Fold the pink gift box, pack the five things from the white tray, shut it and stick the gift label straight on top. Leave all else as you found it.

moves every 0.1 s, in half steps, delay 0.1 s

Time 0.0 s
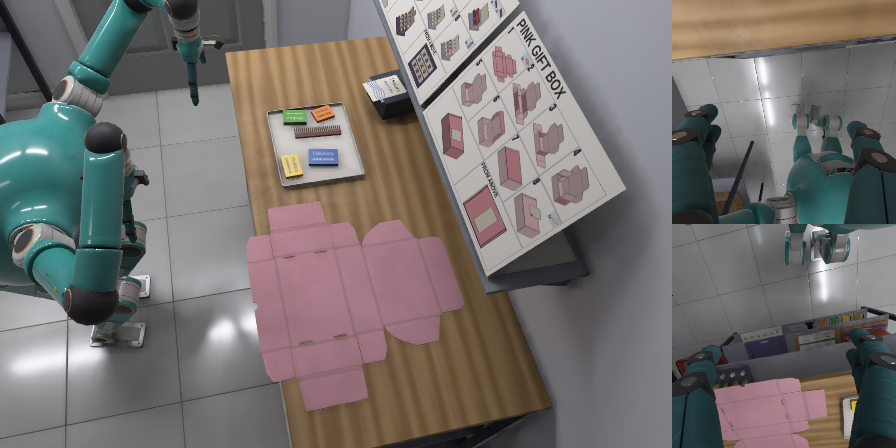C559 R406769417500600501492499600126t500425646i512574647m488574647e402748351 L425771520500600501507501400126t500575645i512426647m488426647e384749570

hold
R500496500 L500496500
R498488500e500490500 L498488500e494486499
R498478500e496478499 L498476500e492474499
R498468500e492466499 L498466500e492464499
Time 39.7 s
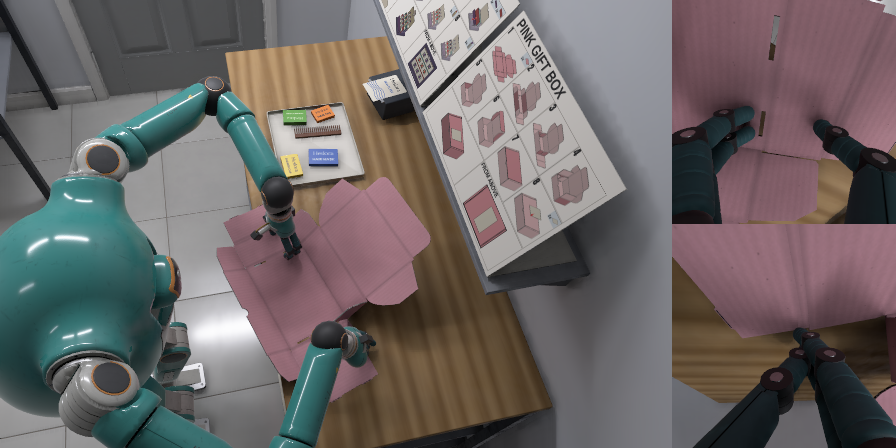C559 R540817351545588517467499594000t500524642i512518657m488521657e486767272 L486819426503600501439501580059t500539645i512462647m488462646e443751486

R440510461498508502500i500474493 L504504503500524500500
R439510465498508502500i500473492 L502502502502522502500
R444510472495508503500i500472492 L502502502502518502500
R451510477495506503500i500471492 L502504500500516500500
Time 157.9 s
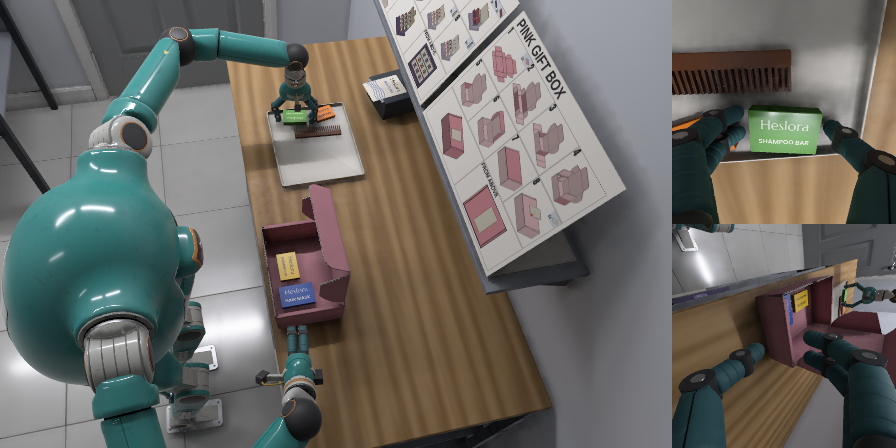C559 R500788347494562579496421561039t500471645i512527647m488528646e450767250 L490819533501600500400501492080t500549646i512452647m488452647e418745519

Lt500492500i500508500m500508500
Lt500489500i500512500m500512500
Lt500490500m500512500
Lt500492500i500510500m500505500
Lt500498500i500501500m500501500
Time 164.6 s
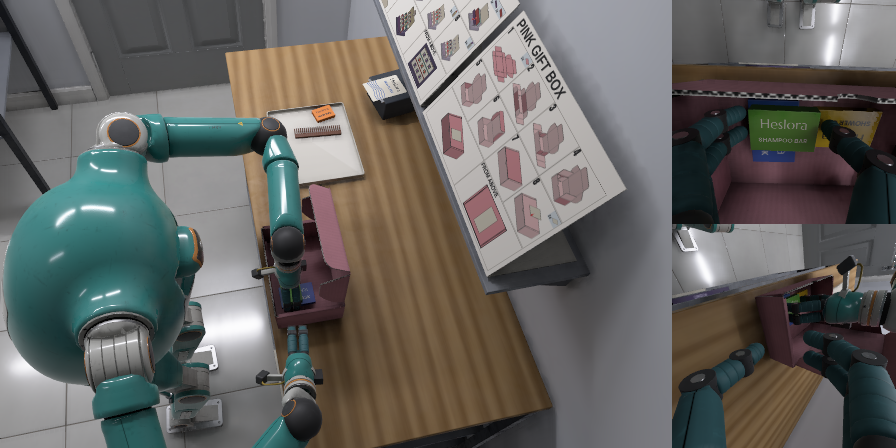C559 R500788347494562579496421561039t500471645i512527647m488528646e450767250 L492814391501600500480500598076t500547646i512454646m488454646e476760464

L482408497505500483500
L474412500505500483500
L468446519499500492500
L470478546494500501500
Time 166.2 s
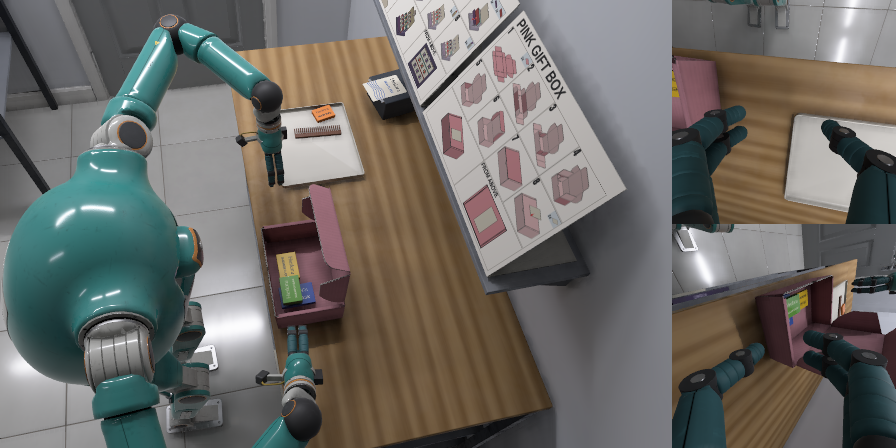C559 R500788347494562579496421561039t500471645i512527647m488528646e450767250 L478795470504599487475514596076t500547646i512454646m488454646e417736520

L522506605507494497500
L527506604507494495500
L531508603509494495500
L537508602511492496500
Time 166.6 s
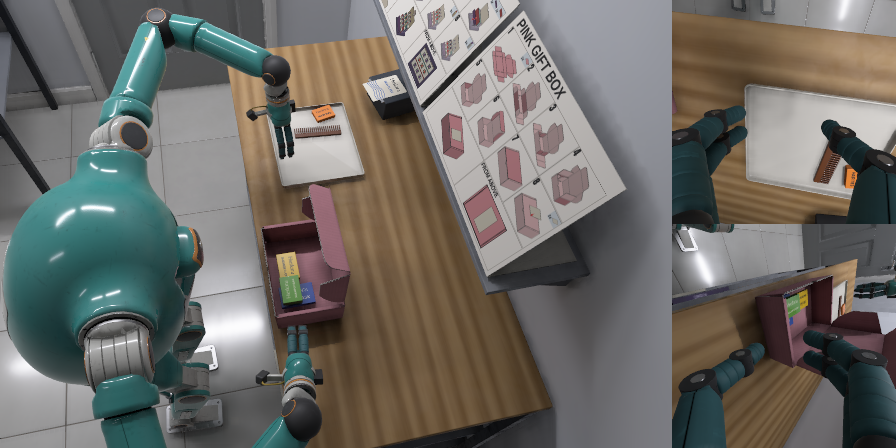C559 R500788347494562579496421561039t500471645i512527647m488528646e450767250 L484796493507599491471510595076t500547646i512454646m488454646e409733520

L542510599511492494500
L548510598514492492500
L553512594515492493500
L557514591518492491500e539520495
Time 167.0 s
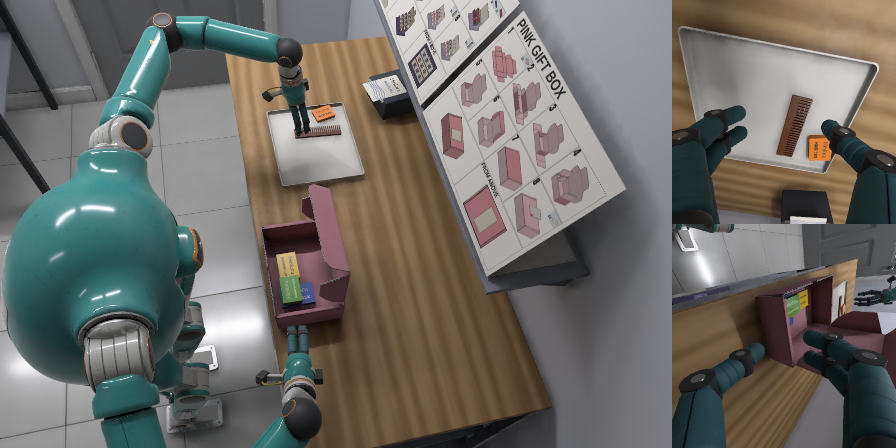C559 R500788347494562579496421562039t500471645i512527647m488528646e450767250 L494798516511599500466504594076t500547646i512454646m488454646e412736520

L564514590522490490500
L563512582522490490500
L541508548514494492500
L516502515
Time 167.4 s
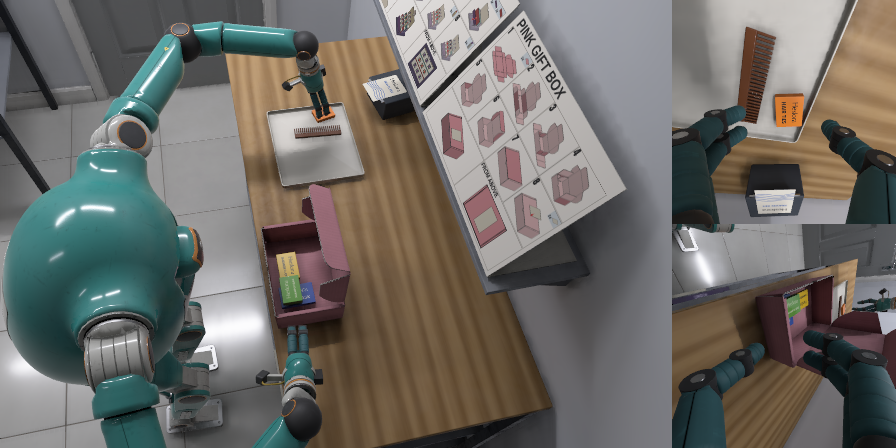C559 R500788347494562578496421562039t500471645i512527647m488528646e450767250 L506801535517597514460494591076t500547646i512454646m488454646e421741519

hold
hold
hold
hold
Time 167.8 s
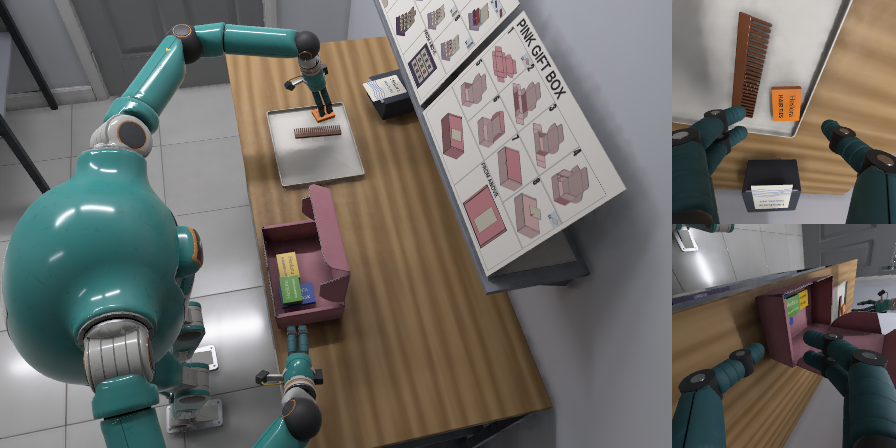C559 R500788347494562579496421562039t500471645i512527647m488528646e450767250 L507801535518597516459493591076t500547646i512454646m488454646e422742518

L504500501496474499500t500498500i500502500m500502500
L508500503492448499500t500494500i500505500m500505500
L511500504490440498500t500498500i500502500m500502500
L511500504490440498500t500494500i500505500m500505500
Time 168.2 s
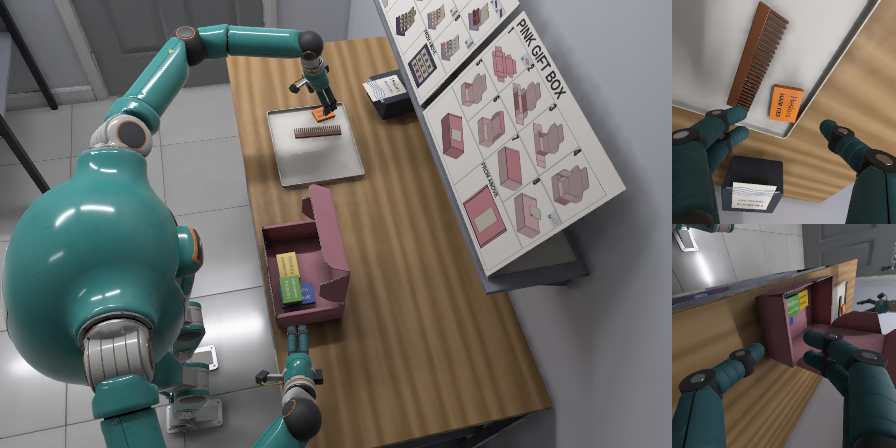C559 R500788347494562579496421562039t500471645i512527647m488528646e450767250 L508801536515598516438497578071t500544646i512456646m488456646e425743518

L508502503490442498500t500501500i500500501m500500501
L508502503490442498500i500500501
L508502503490444500500t500502500i500499500m500499500
L508502503490442500500
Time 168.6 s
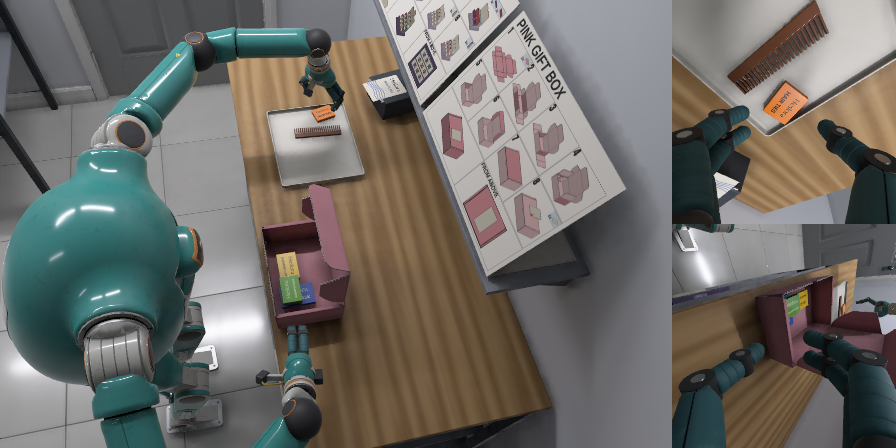C559 R500788347494562579496421562039t500471645i512527647m488528646e450767250 L510801537510599513410503544070t500544646i512457647m488457647e430745516

L509504506490430498500e526502488
L511506506488420498500e531502487
L509510506486424498500
L509512506488434498500
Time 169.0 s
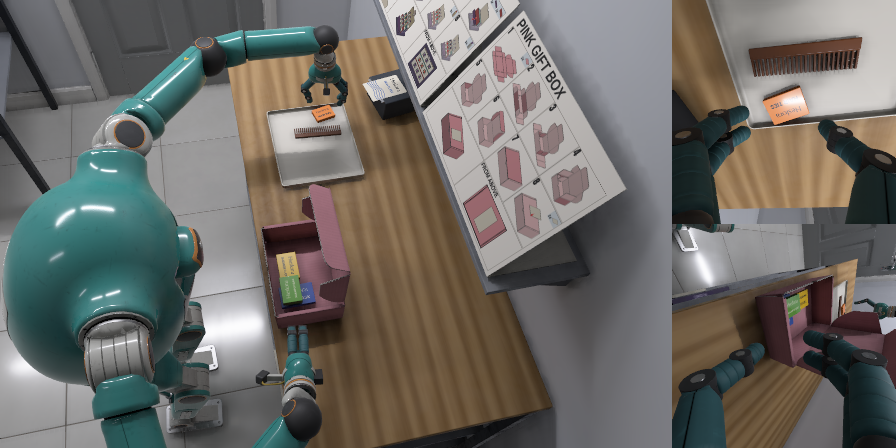C559 R500788347494562579496421562039t500471645i512527647m488528646e450767250 L512802538505600507401506490070t500544646i512457647m488457647e437746513

L507512505492450499500
L504514503494464501500
L502516500496478499500
L502520500500490500500
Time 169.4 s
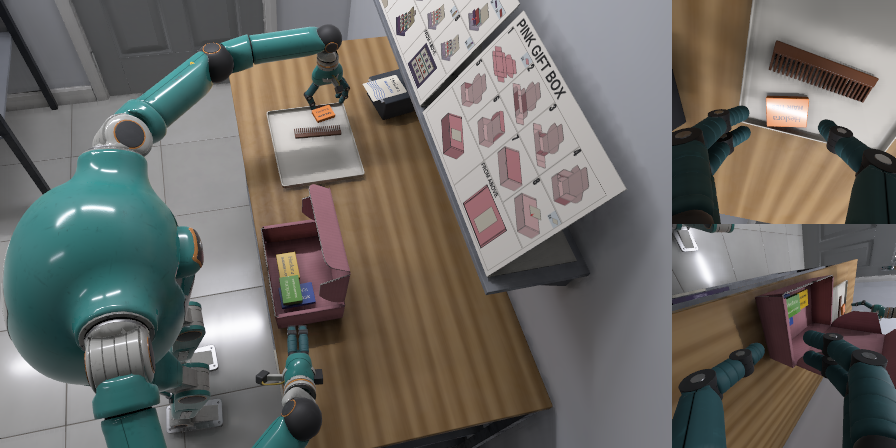C559 R500788347494562579496421562039t500471645i512527647m488528646e450767250 L513805538504600502410505456070t500544646i512457647m488457647e441748510

L500532500500496500500
L500542500
L500542502
L502534500
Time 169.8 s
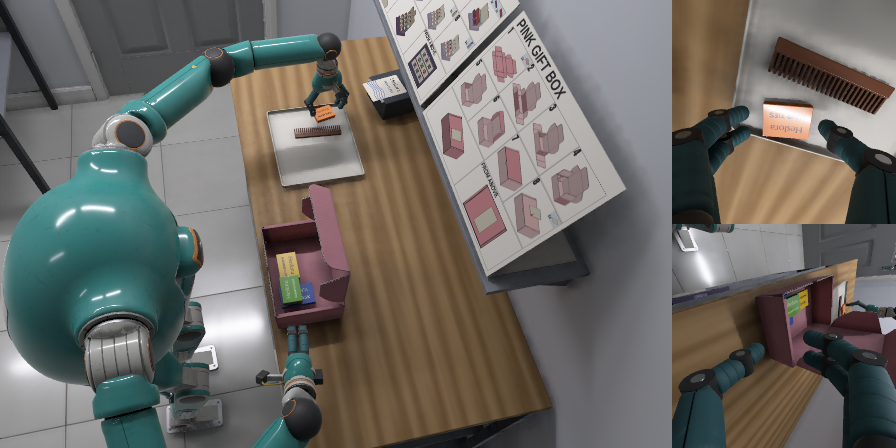C559 R500788347494562579496421562039t500471645i512527647m488528646e450767250 L513813538504600502412505453070t500544646i512457647m488457646e441752510

L500530500
L498524500
L500514500
hold
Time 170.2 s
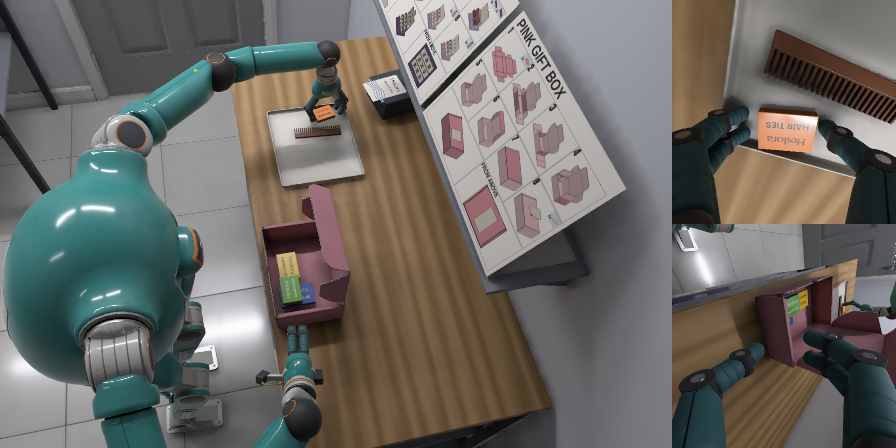C559 R500788347494562579496421561039t500471645i512527647m488528646e450767250 L513818539504600502412505453070t500544645i512457647m488457646e442755509

hold
hold
L502504500t500496500i500504500m500504500
L502502500t500488500i500512500m500512500
Li500512500m500512500
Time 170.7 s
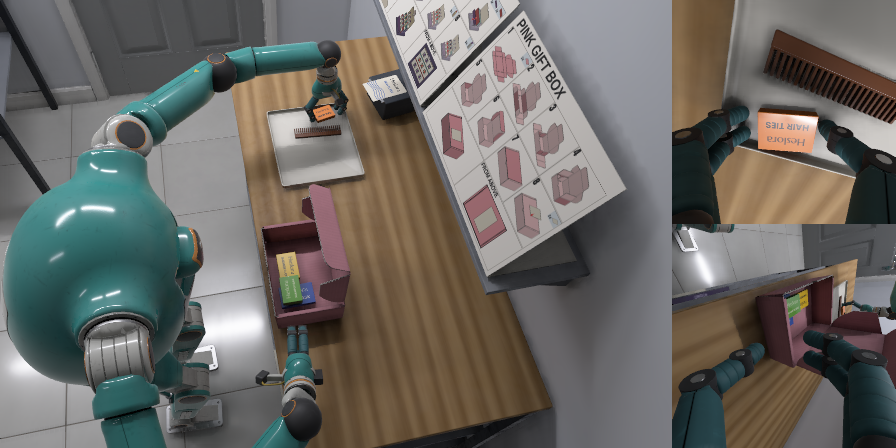C559 R500788347494562579496421561039t500471645i512527647m488528646e450767250 L513818539504600502412504453069t500544645i512458647m488458646e443755509

Lt500488500i500510500m500510500
Lt500498500i500501500m500501500
Lt500494499i500503499m500503499
L500498500t500489498i500506499m500506499
L500476500t500487498i500508499m500508499
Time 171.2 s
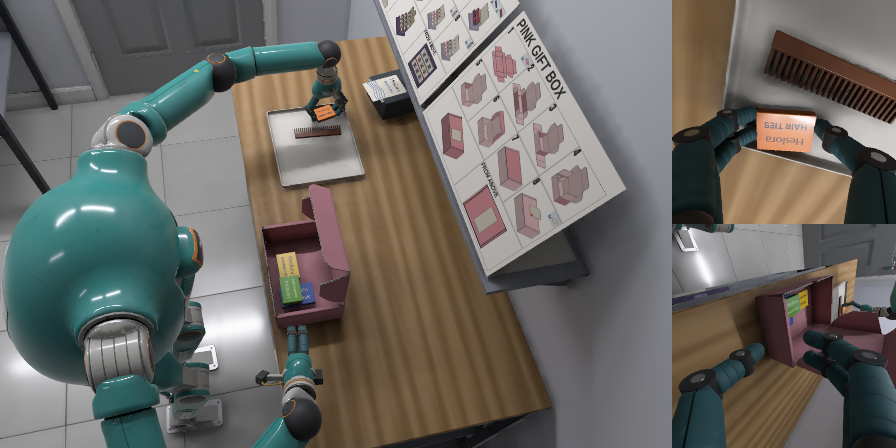C559 R500788347494562579496421561039t500471645i512527647m488528646e450767250 L513818539504600502412504453057t500539646i512465647m488465647e442755509

L498452500i500509499m500509499
L493444495502508498500t500488498i500510498m500510498
L484454489504518499500
L463464481508540499500e440470532
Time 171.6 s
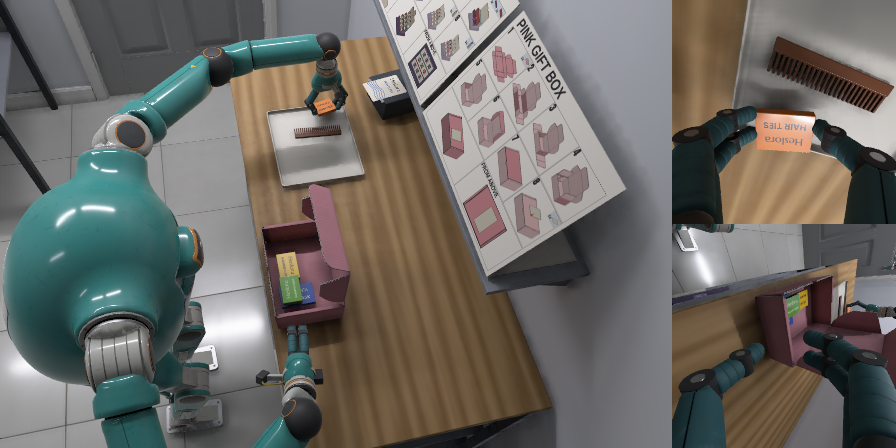C559 R500788347494562579496421561039t500471645i512527647m488528646e450767250 L513810538505600503411506456055t500537645i512465647m488465647e440751511

L446468470511562498500e414462538
L436472457511572498500
L436474446511574498500
L440480435506568499500
